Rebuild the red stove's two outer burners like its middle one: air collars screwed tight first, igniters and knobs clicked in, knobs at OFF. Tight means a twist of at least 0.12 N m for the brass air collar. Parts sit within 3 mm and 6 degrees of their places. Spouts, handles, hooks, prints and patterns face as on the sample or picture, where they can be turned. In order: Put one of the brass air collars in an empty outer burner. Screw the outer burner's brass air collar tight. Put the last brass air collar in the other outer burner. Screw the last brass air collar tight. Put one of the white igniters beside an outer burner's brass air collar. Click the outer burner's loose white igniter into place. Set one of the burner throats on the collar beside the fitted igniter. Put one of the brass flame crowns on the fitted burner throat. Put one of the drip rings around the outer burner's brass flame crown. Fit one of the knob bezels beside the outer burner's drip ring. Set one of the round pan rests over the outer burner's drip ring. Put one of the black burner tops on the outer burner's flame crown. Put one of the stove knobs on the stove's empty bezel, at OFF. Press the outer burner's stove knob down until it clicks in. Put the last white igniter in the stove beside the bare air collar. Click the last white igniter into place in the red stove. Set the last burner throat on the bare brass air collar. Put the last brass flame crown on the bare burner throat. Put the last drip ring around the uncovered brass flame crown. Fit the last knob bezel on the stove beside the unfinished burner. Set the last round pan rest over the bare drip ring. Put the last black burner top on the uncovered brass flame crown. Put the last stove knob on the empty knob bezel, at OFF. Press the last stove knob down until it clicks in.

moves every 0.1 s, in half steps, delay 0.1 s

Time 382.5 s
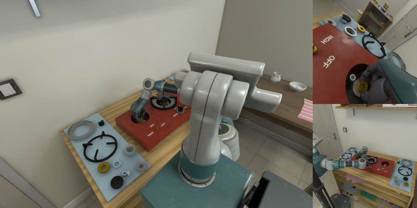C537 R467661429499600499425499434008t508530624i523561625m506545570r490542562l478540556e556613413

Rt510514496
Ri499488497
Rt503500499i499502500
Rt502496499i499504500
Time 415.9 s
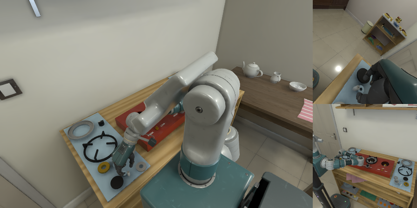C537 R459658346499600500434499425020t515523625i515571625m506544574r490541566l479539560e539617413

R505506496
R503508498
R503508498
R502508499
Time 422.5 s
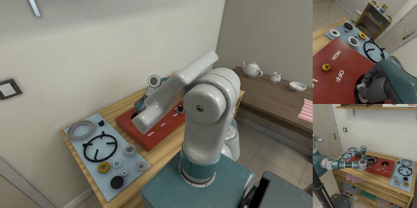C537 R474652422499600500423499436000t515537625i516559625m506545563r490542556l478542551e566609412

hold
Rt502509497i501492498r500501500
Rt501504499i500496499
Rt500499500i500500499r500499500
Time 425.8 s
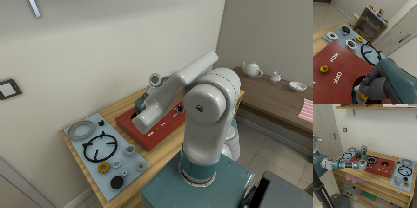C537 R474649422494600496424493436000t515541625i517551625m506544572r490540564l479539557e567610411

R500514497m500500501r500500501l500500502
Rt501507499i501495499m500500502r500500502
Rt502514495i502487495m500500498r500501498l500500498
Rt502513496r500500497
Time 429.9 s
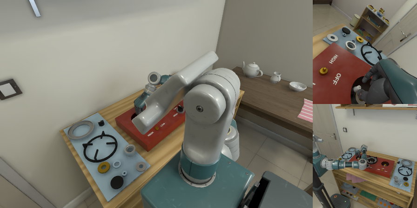C537 R474648422497600495424495436008t515530624i515564625m507544574r490540566l479540558e565609412

hold
hold
Rt500505500i500496500
hold
Rt500505500i500495500
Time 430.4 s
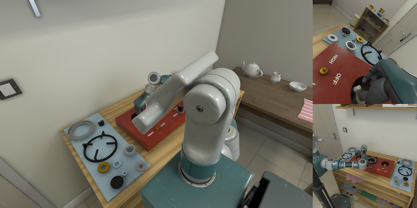C537 R474648422497600495424495436005t515532624i515562625m507543574r490540566l478540559e565609412

Rt500504500i501495500
Rt500504500i501495500
Rt500504500i501495500
Rt500504500i500495500
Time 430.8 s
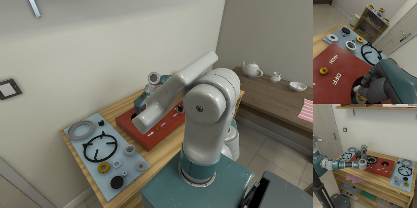C537 R474648422497600495424495436000t515537624i516556626m507543574r490540566l478540559e565609412

Rt500504500i500495500
R500502497t500501500i500498500
R500508497t500506498i501493498m500500499r500500499l501500499
R500512497t501511496i502489496m500500497r500500497l501500497
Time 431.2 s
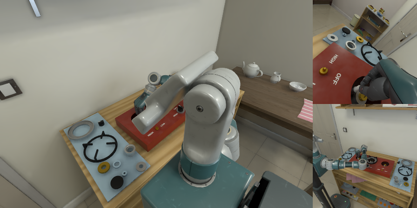C537 R474648422497600495424494436000t515540625i516553626m507543574r490540566l478540559e565609412

R500512497
R500510497t500506498i501494498m500500497r500500497
R502514496t501510497i502490496m500500497r500500497l500500498
R500516497t501512496i502488495m500500497r500500497l500500498
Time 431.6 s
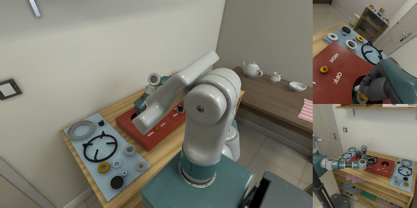C537 R474649422497600495424494436000t515542624i517552626m507543571r490540563l479540557e565609412

Rm500500497r500500497l500501498
Rm500500497r500500497l501501498
Rm500500497l500501498
Rm500500497r500501497l500501498
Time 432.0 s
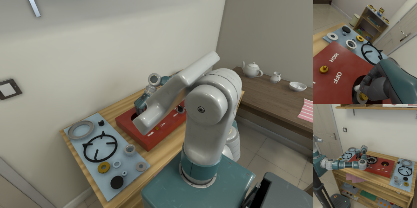C537 R474650422497600495423494436000t514543624i516552626m507544567r490540559l479541554e565609412

R502516496m500500497l500500498
R502522496500498497500m500501498l500501498
R502524496r499501499
Rm500501499
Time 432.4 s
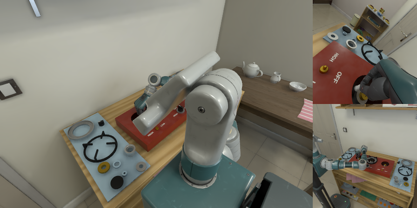C537 R474650422497600495424495436000t514543624i516552626m507544564r490541557l478542551e565610412

R502524496r500501499
Rr500502499
hold
R502526496
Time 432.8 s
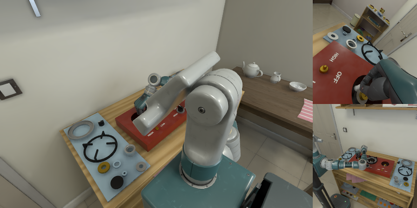C537 R474650422497600495424495435000t514543624i516553626m507545563r490543556l478542551e565610412

R502532496499500496500
R502534496
R503534495
hold
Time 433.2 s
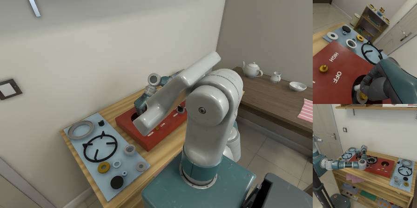C537 R474650423497600495423495436000t514543623i516553626m507545563r490543556l478542551e564610412

hold
R503538495496498495500
R503540495
hold
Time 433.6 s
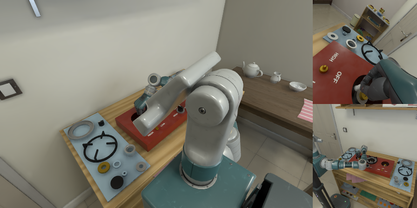C537 R474650423497600494424494436000t514544623i516553626m507545563r490543556l478542551e564610412

hold
R502544493
R502546493
hold
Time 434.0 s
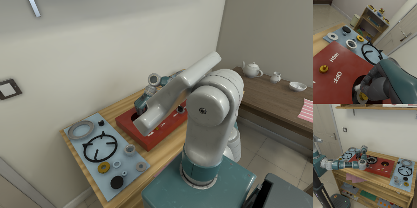C537 R474650422497600494424494436000t514544623i516553626m507545563r490543556l478542551e564610412

R502546496
R502546496499500493500
hold
hold
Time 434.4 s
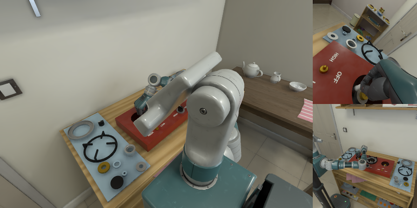C537 R474650422498600495423495436000t514544623i516553626m507545563r490543556l478542551e564610412

R502518496498498497500t502508497
R500494497499498498500t502503499i501492497m500500502r500499502l500499501
R500488497501500502500t502493500i500502499m500500504r500499504l501499503
R501488494501500504500t501488501i499510500m500497508r500497507l501497506
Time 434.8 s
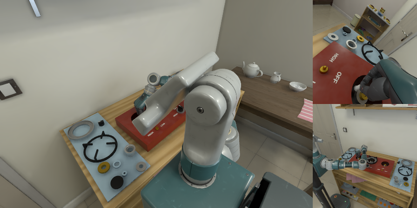C537 R473649423498600494424495435000t514542624i516552625m507545564r490542557l478541551e564610412

Rt500489501i498511500m500499509r500498508l501498507
R502496493501500502500
Rr500500502
Ri500501500m499500501r500500501l500500501
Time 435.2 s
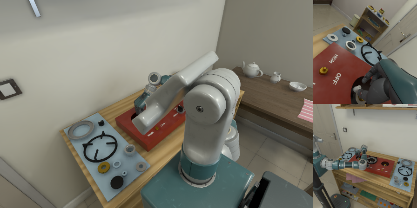C537 R474648422496600495424494435007t515531625i515563625m507544573r490540565l479539559e565609412

hold
hold
Rt500504500i500498500
Rt500506500i500496500
Rt500506500i500496500
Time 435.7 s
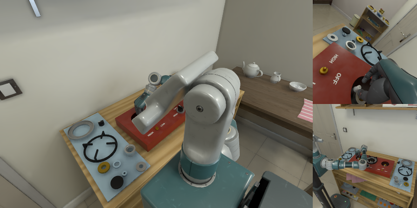C537 R474648422496600495424494435006t515532625i515562625m506543574r490540566l479539559e566609412

Rt500506500i500495500
Rt500505500i500495500
Rt500505500i500495500
Rt500505500i501495500
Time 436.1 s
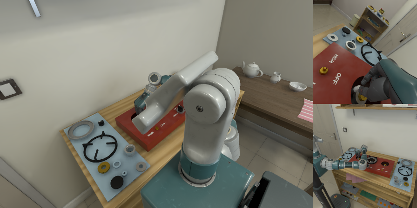C537 R474648422496600495424494435000t515539625i516556626m506543574r490540566l479539559e566609412

Ri501495500
R500500497t501505498i501496498
R502504499t501510497i501491497m500500498r500500498l500500498
R502508499t501509497m501500497r500500497l501500497
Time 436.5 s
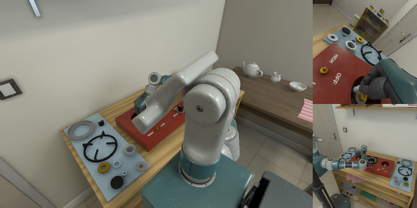C537 R474648422496600495424494435000t515542625i517553626m506543574r490540566l479539559e566609412

R500510497t500506499i500495499r500500497
R500510497i501495498m500500497r500500497l501500497
R500512497t501507498i501493498m500500497r500501498l500501498
R500516497t502510496i502489496m500500497r500501498
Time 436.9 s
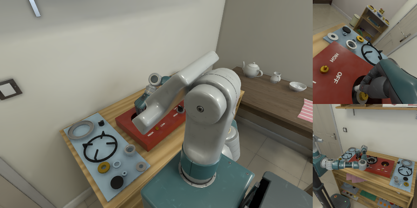C537 R474649422496600495424494436000t514543625i516554626m506543570r490540562l479539556e566610412

Rt502512495i503486495m500500497r500501497l500501498
Rt502511496i503487495m500500497
Ri502487495m500500497r500501497l500501498
Rm500500497l500501498
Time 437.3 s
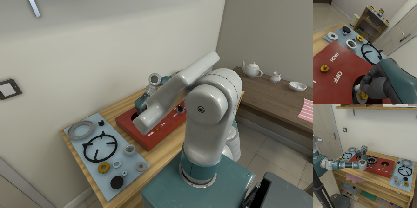C537 R474649422496600495424494436000t515544624i518554626m506544566r490541559l479540553e566610412

Rm500501498r499501498
R502520496m500501498
R502524496r500501498l500501499
R501526494m500501499r500501499
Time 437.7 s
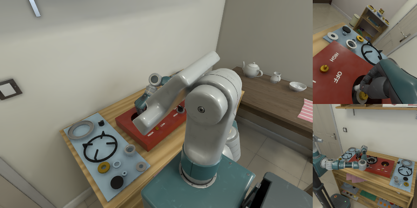C537 R474650423495600496424494436000t514545624i517554626m506544563r490542557l478541552e566610412

R499526496499500496500
hold
hold
R502528496
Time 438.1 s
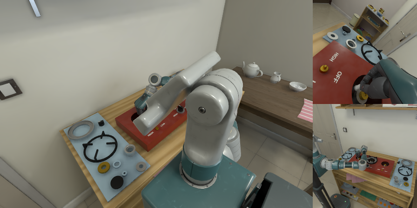C537 R474650423496600496424494436000t514545624i517554626m506545563r490543556l478542551e565610412

R502532496498498497500
hold
R502532493
hold
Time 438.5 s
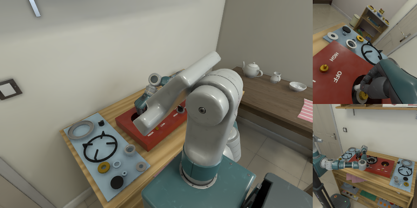C537 R474650423496600495424494435000t514545624i517554626m506545563r490543556l478542551e565610412

hold
R501536494
R502540493499498496500
R502542493
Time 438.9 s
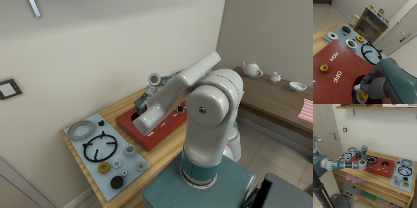C537 R474650423496600495424493435000t514545624i517555626m506545563r490543556l478542551e565610412

hold
hold
R501544494498500494500
R501546494
hold
